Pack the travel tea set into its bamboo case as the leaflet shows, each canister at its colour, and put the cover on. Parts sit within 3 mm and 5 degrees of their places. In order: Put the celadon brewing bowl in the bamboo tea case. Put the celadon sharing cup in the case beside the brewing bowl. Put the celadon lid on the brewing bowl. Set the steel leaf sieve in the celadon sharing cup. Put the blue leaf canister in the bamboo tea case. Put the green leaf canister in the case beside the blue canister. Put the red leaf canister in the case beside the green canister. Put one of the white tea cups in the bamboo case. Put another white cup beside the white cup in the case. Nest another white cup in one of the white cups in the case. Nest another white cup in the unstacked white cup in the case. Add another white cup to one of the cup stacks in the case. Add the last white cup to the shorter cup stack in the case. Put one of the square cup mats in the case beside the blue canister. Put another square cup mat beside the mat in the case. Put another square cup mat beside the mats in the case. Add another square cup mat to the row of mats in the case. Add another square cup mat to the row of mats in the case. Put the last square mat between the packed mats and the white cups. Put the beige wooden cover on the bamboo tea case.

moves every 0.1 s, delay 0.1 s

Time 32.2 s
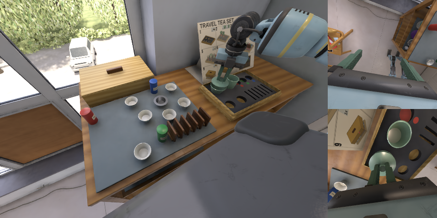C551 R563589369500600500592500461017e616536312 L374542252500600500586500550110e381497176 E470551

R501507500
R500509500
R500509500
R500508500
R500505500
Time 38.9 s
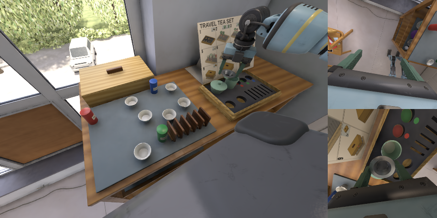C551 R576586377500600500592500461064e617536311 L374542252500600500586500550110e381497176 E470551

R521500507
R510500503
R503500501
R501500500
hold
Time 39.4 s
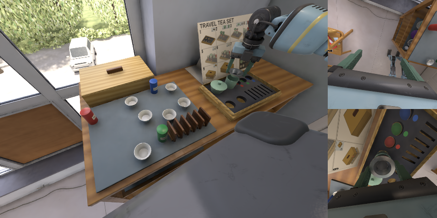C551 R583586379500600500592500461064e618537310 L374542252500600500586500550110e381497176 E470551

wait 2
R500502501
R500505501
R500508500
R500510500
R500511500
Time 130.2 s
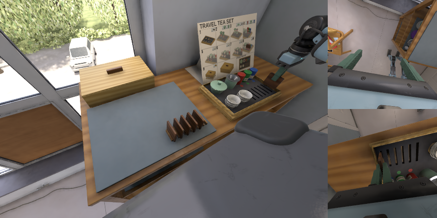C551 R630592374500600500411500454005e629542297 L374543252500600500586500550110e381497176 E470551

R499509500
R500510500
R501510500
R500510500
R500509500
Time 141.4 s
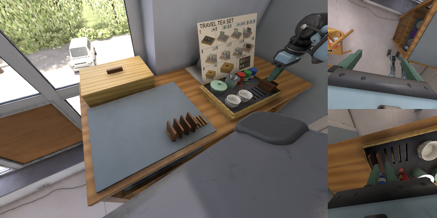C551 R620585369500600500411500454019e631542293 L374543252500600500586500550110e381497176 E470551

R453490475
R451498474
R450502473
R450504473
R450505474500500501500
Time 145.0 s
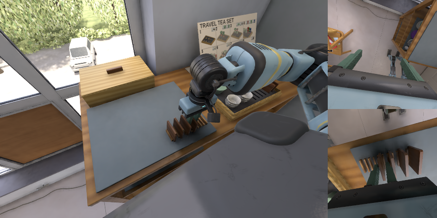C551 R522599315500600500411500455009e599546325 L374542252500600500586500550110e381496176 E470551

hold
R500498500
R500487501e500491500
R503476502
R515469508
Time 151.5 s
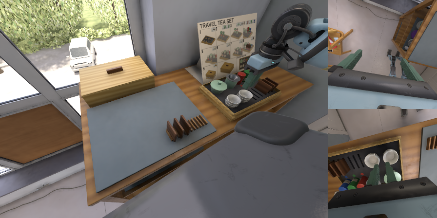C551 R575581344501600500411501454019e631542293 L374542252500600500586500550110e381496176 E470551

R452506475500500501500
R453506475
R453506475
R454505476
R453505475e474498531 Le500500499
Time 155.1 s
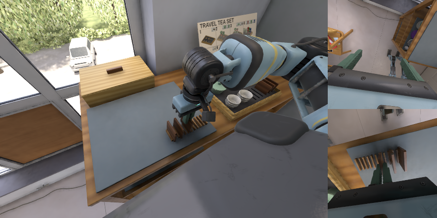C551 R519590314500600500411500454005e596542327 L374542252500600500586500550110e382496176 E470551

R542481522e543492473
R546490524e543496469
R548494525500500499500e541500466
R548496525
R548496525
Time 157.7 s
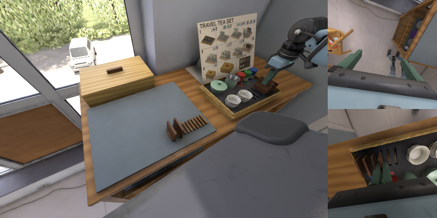C551 R614591365500600500411500454005e633542290 L374542252500600500586500550110e381496176 E470551

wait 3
R499503501
R499506502
R500508501
R500509500
R500510500
R500510500
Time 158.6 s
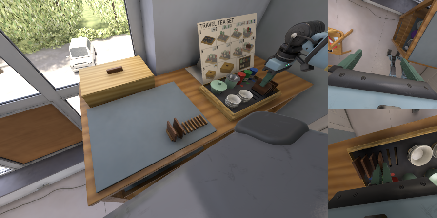C551 R614595366500600499411500454005e632542291 L374542252500600500586500550110e381496176 E470551

R500510500
R500509500
R500505500
hold
R500500500
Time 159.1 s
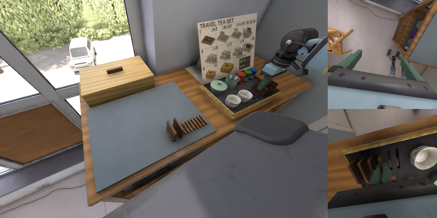C551 R614599366500600500411500454005e632542291 L374542252500600500586500550110e381496176 E470551

hold
R500500500500500500510
hold
hold
hold
R500498500
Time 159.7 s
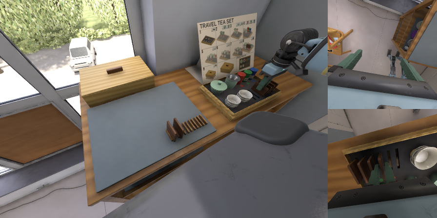C551 R614599366500600499411500454015e632542291 L374542252500600500586500550110e381497176 E470551

R500488500
R498476499
R489467496e501501500
R479464492500500500504e500502501
R467471486e499501502
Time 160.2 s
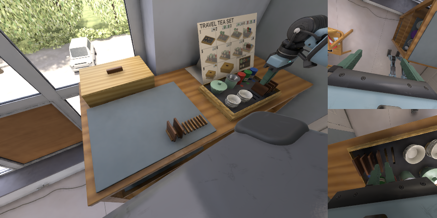C551 R609586364500600500411500454019e632542291 L374542252500600500586500550110e381496176 E470551

R457482482
R453492479
R452497478
R452501477
R452503477
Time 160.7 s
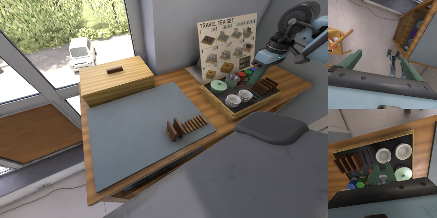C551 R585581352500600500411500454019e631542293 L374542252500600500586500550110e381496176 E470551

R452504477
R452503476
R452503476
R453503475500500501500
R453503475
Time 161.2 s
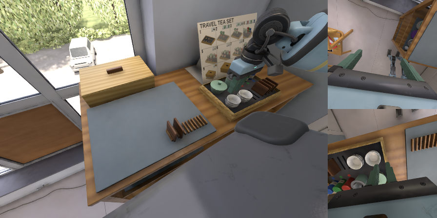C551 R559582339500600500411500454019e626542302 L374542252500600500586500550110e381496176 E470551

R453503475e479497527 Le500500499
R454504474
R454503474
R455503473
R455502474
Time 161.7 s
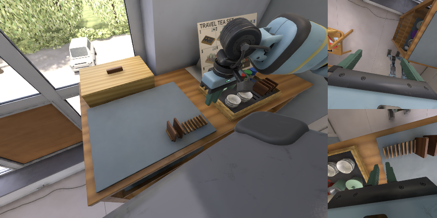C551 R534584324500600500411500454019e611540317 L374542252500600500586500550110e381496176 E470551

R454503473
R455504473e454497528
R460504475e455494522
R467503479
R477506486500500501500
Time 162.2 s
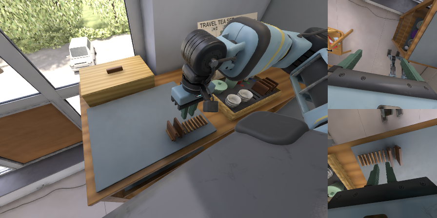C551 R512587311500600500411500454019e586540331 L374543253499600500586500550110e381497176 E470551

R489510492
R495505497
hold
hold
R500500500
hold
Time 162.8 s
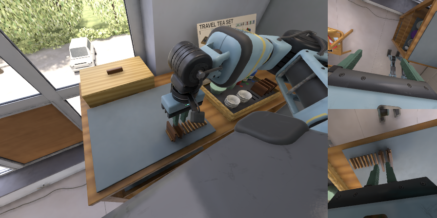C551 R509589309500600500411500454019e582541332 L374543252500600500586500550110e381497176 E470551

hold
R501508500
R501515501
R501518501
R500517501
R500516500
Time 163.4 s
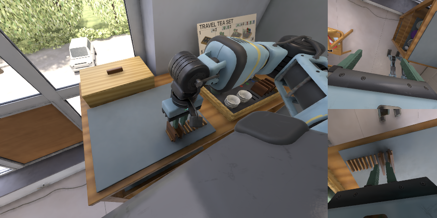C551 R509596309500600499411500454019e583545332 L374543252500600500586500550110e381497176 E470551

R500513500
R500508499
hold
R500500500
R500500500500501500481
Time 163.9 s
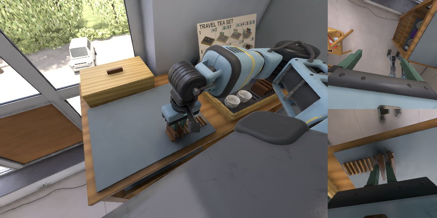C551 R509600309500600500411500454019e583547332 L374543252500600500586500550110e381497176 E470551

hold
hold
R500500500
R500498500
R501487501
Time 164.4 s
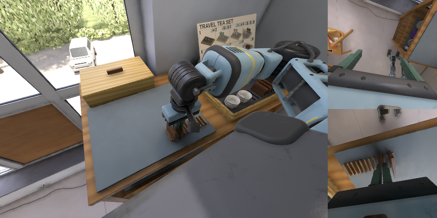C551 R509600309500600500411500455005e583547332 L374543252500600500586500550110e381497176 E470551

R503475503
R514469510
R527470518
R539478524
R545488527
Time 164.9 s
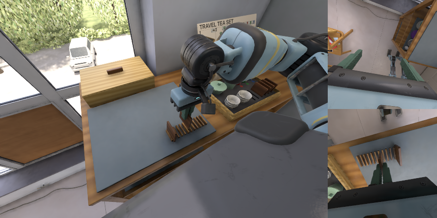C551 R519586316500600500411499455005e596541327 L374543252500600500586500550110e381497176 E470551

R547494528
R547497528
R547499527
R547499527
R549499527
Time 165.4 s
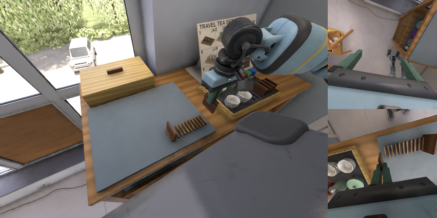C551 R545584331499600499411499455005e619542310 L374543252500600500586500550110e381497176 E470551

R548498526
R548498525500499499500
R548499525e516503477
R549499525e514504479
R549498524e511503483
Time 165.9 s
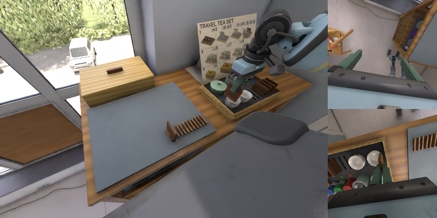C551 R571582345499600499411499454005e630541296 L374542252500600500586500550110e381496176 E470551

R549497524e509501486
R549499523e507500489
R550501522e506501491
R548505521
R543513518
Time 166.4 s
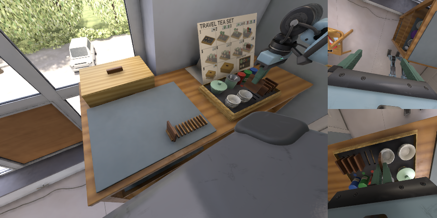C551 R598583358499600499411499454005e633542290 L374543252500600500586500550110e381497176 E470551

R534519515
R521519509
R509515504
R502509501
R500504500
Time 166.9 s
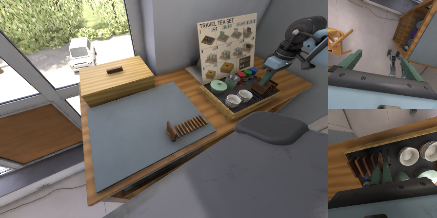C551 R608591363500600500411500454005e633542289 L374542252500600500586500550110e381496176 E470551

hold
hold
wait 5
R500503501
R500506502
R500508502
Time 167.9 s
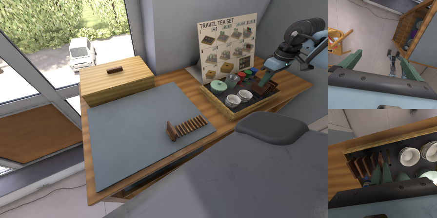C551 R608592363500600500411500454005e633542289 L374542252500600500586500550110e381496176 E470551

R500509501
R500510500
R499510500
R500510499
R500509500
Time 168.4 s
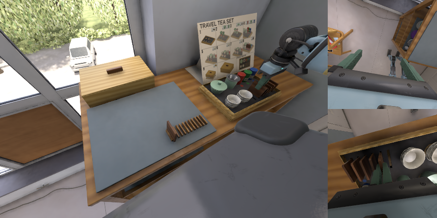C551 R608597363500600500411500454005e633542289 L374542252500600500586500550110e381496176 E470551

R500506500
hold
hold
hold
R500499500500500500510
hold
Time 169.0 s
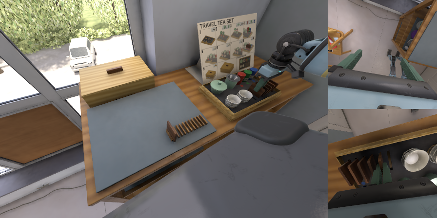C551 R608599363500600500411500454005e633542289 L374542252500600500586500550110e381496176 E470551

R500500500
hold
R500494500
R500482500
R495470499
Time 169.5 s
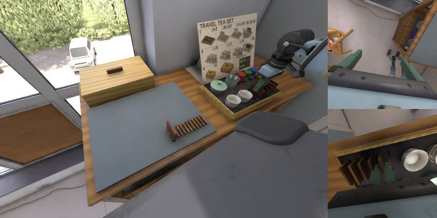C551 R608597363500600500411500454015e633542289 L374542252500600500586500550110e381496176 E470551

R486461497
R473464493500500500504
R460474489
R453486486
R450494483
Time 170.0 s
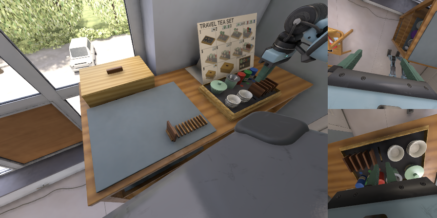C551 R595580359500600500411500454019e631541293 L374542252500600500586500550110e381496176 E470551

R449499481
R450503480
R451505479
R452505479
R452505478
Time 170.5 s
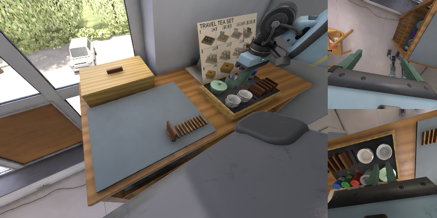C551 R568581348500600500411500454019e626542301 L374542252500600500586500550110e381496176 E470551

R452506476e483499522 Le500500501
R452506474e480497523
R454504474e477497525
R454506473e473499527
R454505473e469499528
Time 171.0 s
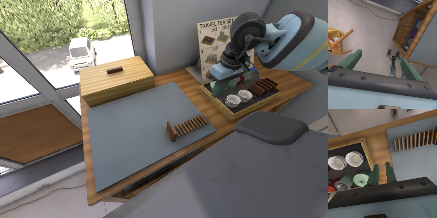C551 R542584334500600500411500454019e614541315 L374543252500600500586500550110e381497176 E470551

R455504472500500501500e466499527
R455505470e461499527
R456505470e457499526
R456505468e454500525
R460505470e452498520
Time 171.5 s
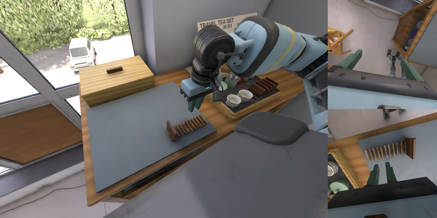C551 R518586318500600500411500454019e592540329 L374542252500600500586500550110e381496176 E470551

R464505472
R472503478
R481502485
R489501492
hold
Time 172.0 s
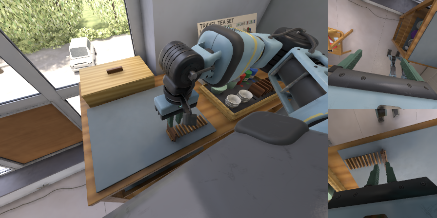C551 R503588305500600500411500454019e574540334 L374543252500600500586500550110e381496176 E470551

R499500499
hold
hold
hold
R501508500
R501515499500499500500
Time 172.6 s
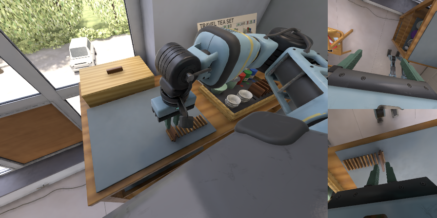C551 R502590305500600500411500454019e574541334 L374543252500600500586500550110e381496176 E470551

R501518499
R501517500
R500516500
R500513499
R500508500
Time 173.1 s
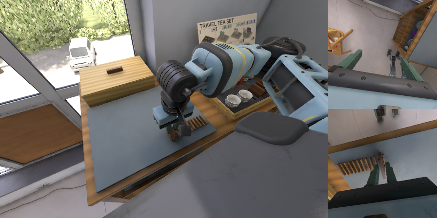C551 R502598305500600500412500453019e574546334 L374543252500600500586500550110e381496176 E470551

hold
R500500500
R500500500500500501481
hold
hold
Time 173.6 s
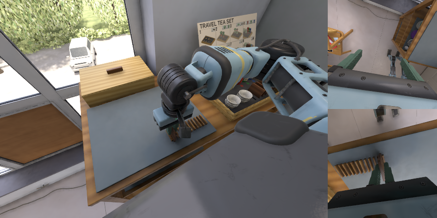C551 R503599305499600500412499453005e575546334 L374543252500600500586500550110e381496176 E470551

hold
R500497500
R501487501e501489500
R504476503
R516471513
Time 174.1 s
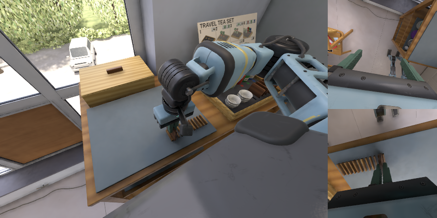C551 R503593305499600500412499453005e576542334 L374542252500600500586500550110e382496176 E470551

R529472523500500499500
R539481530
R543489532
R545494532
R546495532e546499472
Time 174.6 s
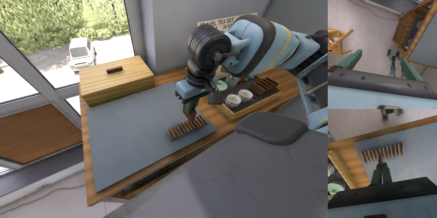C551 R523584321499600499412499453005e600540324 L374542252500600500586500550110e381496176 E470551

R547495530
R547495529
R547495529
R548495528
R549495526500501499500
